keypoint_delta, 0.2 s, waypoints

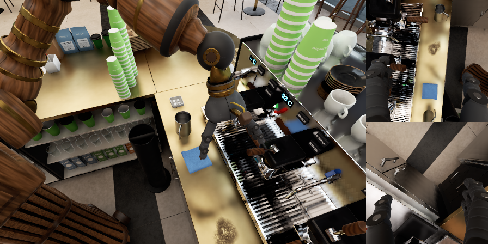R -144 658 -379, 0 100 0, 47 0 88, 126, tips 0 -75 145, 23 74 147, 0 74 147, -23 74 147. L 109 429 259, 22 91 -36, -94 10 -32, 126, tips 0 76 145, 23 -75 147, 0 -72 147, -23 -74 146. Camera 1773, -2 79 61, 100 3 0

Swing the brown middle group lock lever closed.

R501500500 L490484497498500501498502501i500500500m500498499r500501501
